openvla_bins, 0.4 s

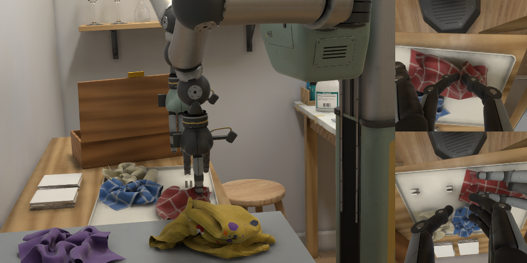R -38 32 1617, 4 98 20, 5 19 -98, 30, tips 0 -24 145, 23 23 147, 0 23 147, -23 22 146. L 3 130 1485, 5 97 24, 5 24 -97, 1, tips 0 9 144, 23 -102 130, 0 -10 147, -23 -102 130. Base. Camera 511, -5 -98 -22

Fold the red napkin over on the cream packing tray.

128 126 132 128 128 128 61 128 128 128 128 128 128 128 128 128 128 128 128 126 125 128 128 128 128 1 128 128 128 128 128 128 128 128 128 128 128 128 128 128 128
